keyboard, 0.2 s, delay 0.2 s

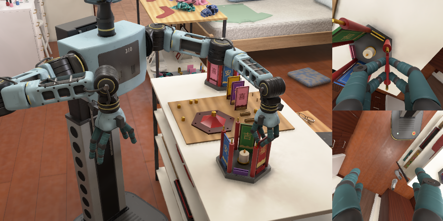R -166 665 902, 0 100 0, 68 0 74, 112, tips 19 -66 131, 19 66 131, -19 66 131, -19 -66 131. L 348 811 1129, -1 100 0, 67 1 -74, 0, tips 19 7 131, 19 -8 131, -19 -7 131, -19 8 130. Base. Camera 979, -1 51 86, 100 1 0

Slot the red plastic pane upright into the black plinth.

L> f3
